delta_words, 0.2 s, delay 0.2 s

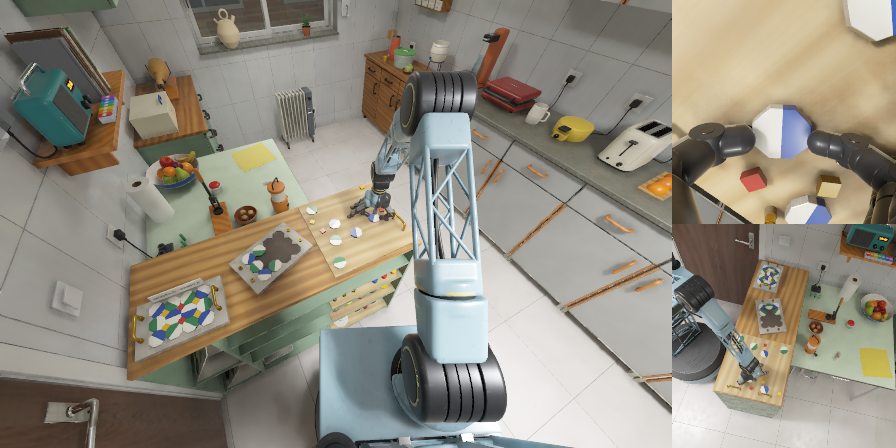R 181 885 734, 0 100 0, -96 0 28, 43, tips 0 -36 159, 30 112 167, 0 30 160, -30 112 168. Base. Camera 907, 0 79 62, 100 0 0

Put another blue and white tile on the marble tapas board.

R left 9 up 21 near 5 tipaway 0 close 15t500501499i500494504m500497499r500503498
